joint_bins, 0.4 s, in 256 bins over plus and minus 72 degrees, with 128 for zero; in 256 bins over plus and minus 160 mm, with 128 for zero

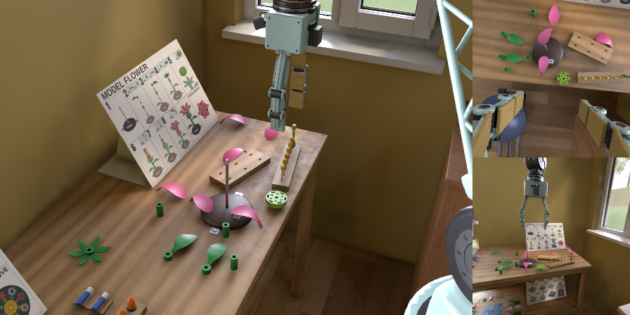R joints 46 29 116 1 37 -44, 478 -469 323, -1 3 -100, -4 -100 -2, 110. Torso joints 193. Base. Camera 181 591 943, 31 -77 -57, -93 -38 1

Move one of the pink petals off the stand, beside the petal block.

117 137 123 132 125 138 86 128 128 128 128
